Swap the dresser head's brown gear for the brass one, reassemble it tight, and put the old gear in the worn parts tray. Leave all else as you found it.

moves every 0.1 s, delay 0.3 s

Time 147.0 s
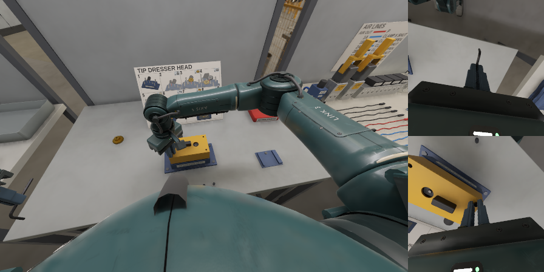C550 R470610318499600500455499411009e545545319 L387588271500600500401500483004e371535197 E490550

hold
R500500499500502500510
R500500500500508500507
R500500500500528500500
R500500500500548500500
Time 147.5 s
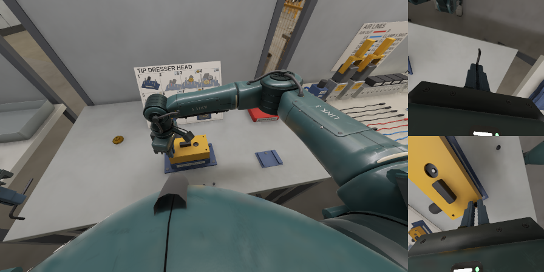C550 R470610318499600500486500401009e545544319 L387588271500600500401500483004e371535197 E490550

R500500500499559500500e500508499
R499500500499562500500
R500500501499561500500
R500500500500561500500
R501500500500562500500
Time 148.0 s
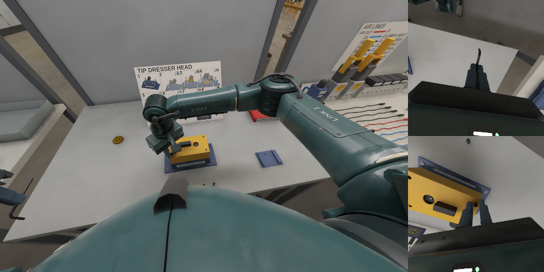C550 R470610318499600500433500426016e545545319 L387588271500600500401500483004e371535197 E490550

R500500499499561501500
R500500500499562501500
R500500501499561500500
R500501500500561500500
R500501500500561500500
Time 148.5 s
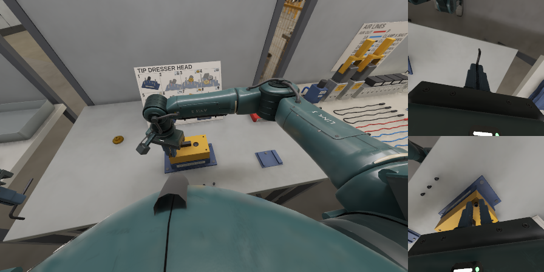C550 R470610318500600500404499528016e545549319 L387588271500600500401500483004e371535197 E490550

R500500500499562500500e500512497
R500500500499562500500
R500500500500561500500
R500500500500561500500
R500500500500562500500
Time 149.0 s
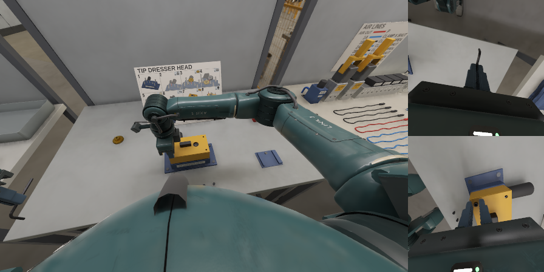C550 R470611318500600500494500600016e545553318 L387588271500600500401500483004e371535197 E490550

R500501499499562500500
R500500500500561501500
R500500500500561500500
R500500500499561500500
R500500500499561500500
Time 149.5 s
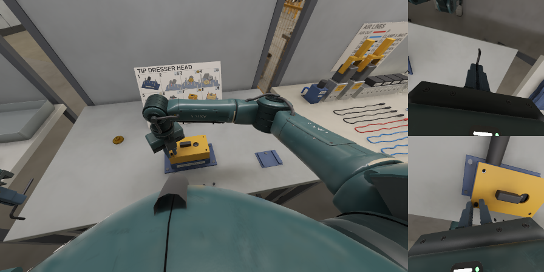C550 R470611318500600500587500549016e545558316 L387588271500600500401500483004e371535197 E490550

R500500501499562500500
R500500500500562500500e498516493
R500501500500561500500
R500501500499557500484
R500500500499537500500
